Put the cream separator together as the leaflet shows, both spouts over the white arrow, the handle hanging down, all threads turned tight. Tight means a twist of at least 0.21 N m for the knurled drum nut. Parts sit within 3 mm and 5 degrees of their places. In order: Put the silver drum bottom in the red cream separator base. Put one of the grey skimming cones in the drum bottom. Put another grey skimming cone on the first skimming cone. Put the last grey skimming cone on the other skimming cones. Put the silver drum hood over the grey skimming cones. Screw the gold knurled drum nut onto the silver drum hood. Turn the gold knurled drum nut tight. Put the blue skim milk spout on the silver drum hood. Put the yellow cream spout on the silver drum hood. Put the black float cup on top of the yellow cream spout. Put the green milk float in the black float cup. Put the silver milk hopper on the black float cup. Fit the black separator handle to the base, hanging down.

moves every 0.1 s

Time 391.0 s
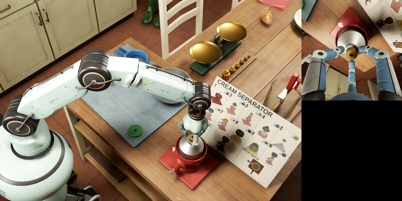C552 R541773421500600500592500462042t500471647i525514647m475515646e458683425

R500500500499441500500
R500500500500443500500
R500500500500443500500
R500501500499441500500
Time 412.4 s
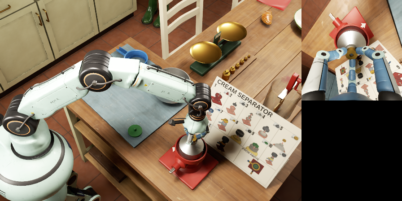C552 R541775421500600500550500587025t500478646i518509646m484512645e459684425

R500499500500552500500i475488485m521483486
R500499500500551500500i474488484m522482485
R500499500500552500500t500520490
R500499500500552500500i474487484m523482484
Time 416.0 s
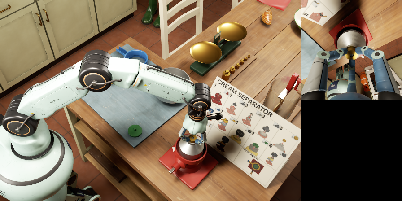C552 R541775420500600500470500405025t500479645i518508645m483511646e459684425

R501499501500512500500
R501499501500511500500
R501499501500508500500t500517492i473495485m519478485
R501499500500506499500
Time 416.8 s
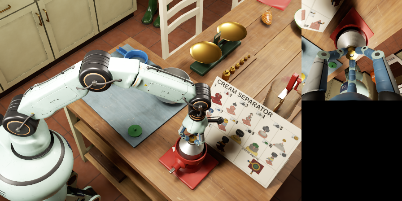C552 R541775420500600500452500413025t500479645i518508645m483512646e459684425

R501499500500504500500
R501499500500504500500
R500499501500505500500i472497485m518476484
R500499501500505499500
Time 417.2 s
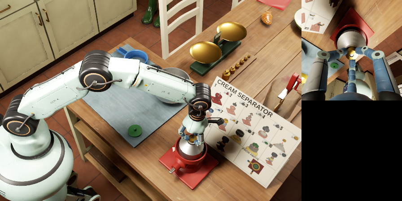C552 R541775420500600500447499415025t500479645i518508645m483512646e459684425

R501499500500505499500
R501499500500505500500
hold
Ri472498485m518476484
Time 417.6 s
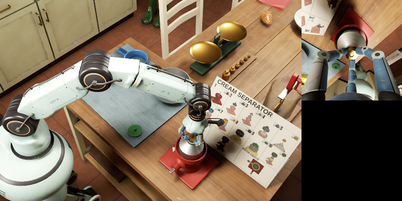C552 R541775420500600500444499417025t500479645i518509645m482511646e459684425

hold
hold
Rt500509496i487496494m511490493
R501498501t500501500i500499500m501500500
Rt500498500i502500500m499501500
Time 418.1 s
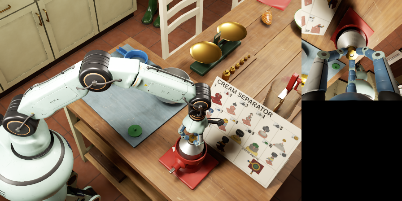C552 R541774420500600500443500418026t500479646i518510646m482512646e459684425

Rt500496500i503501500m497501500
R500499500t500492500i507504500m493502500
Rt500492500i508505500m492502499
Rt500494501i506504501m494502500
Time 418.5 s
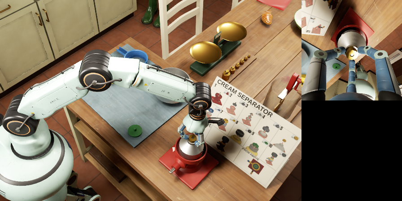C552 R541774421500600500443500418037t500473646i522512646m477514646e459684425

R499499500
R499493500
R499487503500499500500t500493500i506504500m494503500
R495484512500497500500t500482500i516509500m484509500
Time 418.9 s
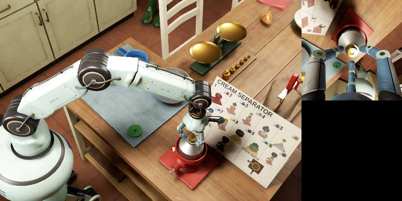C552 R541771421500600500443500418048t500468647i528516647m472516646e458682426

R490485524500495500500t500471500i526515500m475515500
R484491536500492500500t500464500i532518500m468519500
R480497545500490500500t500465500i529517500m472516501
R479501548500490500500t500476499i521513499m478512499
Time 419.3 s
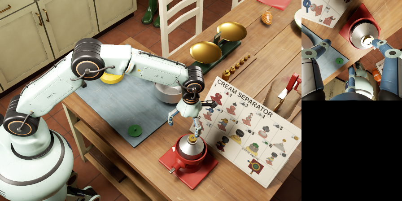C552 R534767436500600499453500412122t500430647i560534648m441534648e452676432

R480502548501489501500t500489499
R480504547501489501500t500497499m495503499
R480507548500490500500t500499500
R479509548500490500500
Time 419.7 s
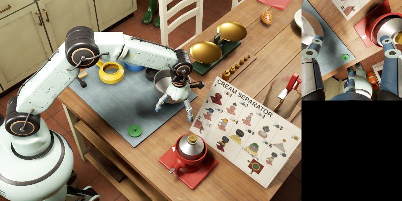C552 R525769457500600499468499405142t500418646i571541647m429541646e446673441

R479510548501489500500
R480510547501490501500
R480509547501490501500
R480510547500490500500
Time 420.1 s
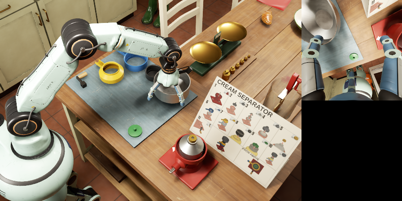C552 R516773478500600500483500401142t500418647i571541647m429541646e443672450

R480510547500490500500
R480509547501489500500
R480510547501489500500
R480510546500490500500
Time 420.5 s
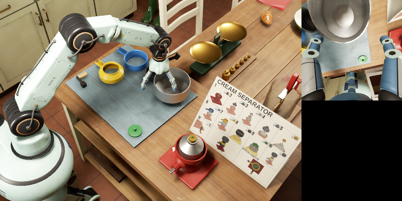C552 R507778499500600500500500400142t500418647i571541647m429541646e440675460

R479510547501490500500
R479510548501490500500
R480510547500490500500
R480509548500489500500
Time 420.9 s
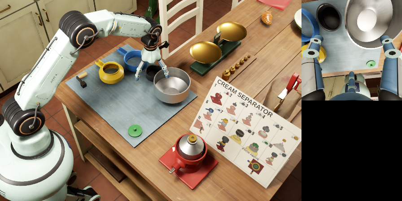C552 R498782519500600499515499401142t500418647i571541647m429541646e438680470

R479510547501489501500
R479511547501490501500
R480511547501490500500
R481513546501490500500
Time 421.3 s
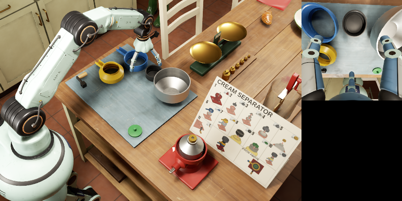C552 R489787540500600499531499405142t500418647i571541647m429541646e436688481

R480515545501490500500
R480519545501490500500
R482520542501491500500
R484521538501492500500
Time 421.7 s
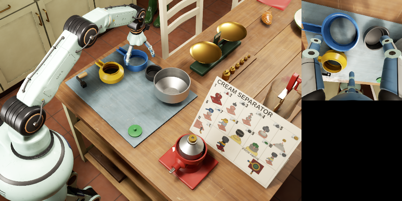C552 R480794560500600500545500411142t500418647i571541647m429541646e434702493

R487520531500493500500
R492517518
R497514507501498499500
R499507502
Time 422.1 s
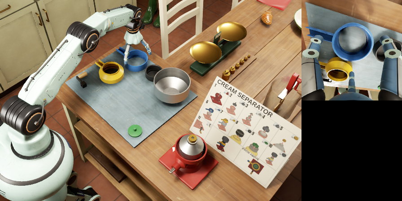C552 R476802569500600499551500414142t500418647i571541647m429541646e432713499

hold
hold
hold
hold
R503505500
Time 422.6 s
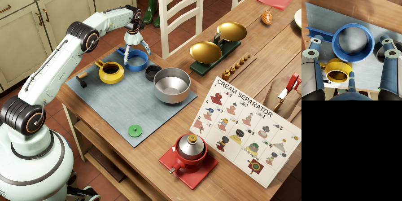C552 R476803569500600500551500414142t500418647i571541647m429541646e432713499

R505512501
R504518501
R502520501t500506500i495497500m506497500
R501516501t500512500i490494500m511494500
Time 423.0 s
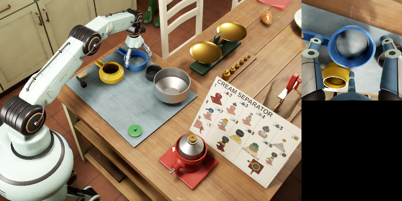C552 R478809570500600500551500414142t500419647i570541647m430540647e434719500

R501511500t500512500i491494500m511494500
R500506500t500503501i498498501m503498501
Rt500508502i488493503m512493503
Rt500518503i474485503m526485503
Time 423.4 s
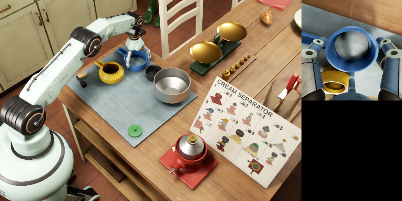C552 R478812570500600500551500414130t500427647i563537647m437536647e434721500

Rt500526502i465480501m535480501
hold
hold
R500492500
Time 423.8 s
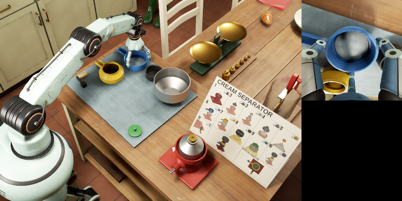C552 R478812570500600500551500414124t500430648i561535648m439535648e434720500

R500481500
R501467499m534481500
R502456496
R505450488
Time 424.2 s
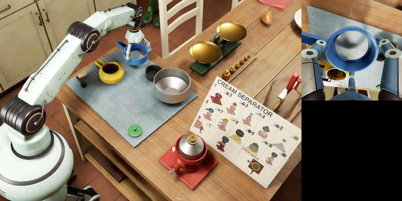C552 R478796568501600500551500414124t500430648i561535648m439535648e433713498

R508451479
R513462468
R517472459
R520480453
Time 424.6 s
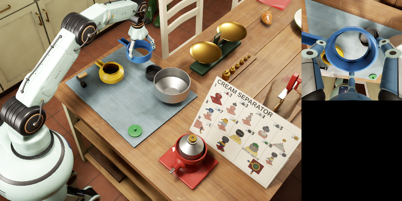C552 R485781553501600501551500414124t500430648i561535648m439535648e433695488

R521484451
R520487451
R521487451i465482500
R521487450499499501500
